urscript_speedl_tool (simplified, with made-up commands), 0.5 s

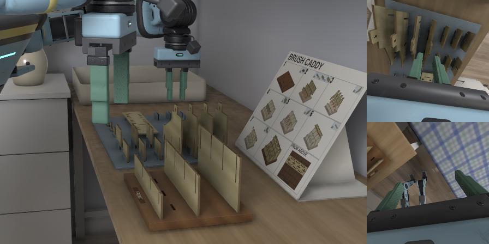R -93 158 733, 0 100 1, -10 1 -99, 110. L -14 279 1409, -1 100 0, -96 -1 -27, 22. Base. Camera 1200, 0 24 97, 100 -2 0

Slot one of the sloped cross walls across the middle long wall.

right: speedl(in_tool([0.000, 0.000, 0.000, 0.00, 0.00, 0.00]), a=5)
right: rq_move(0)
left: speedl(in_tool([-0.001, 0.003, 0.102, 0.01, 0.01, -0.02]), a=5)
left: rq_move(203)
set_base([0.000, 0.000, 0.000])
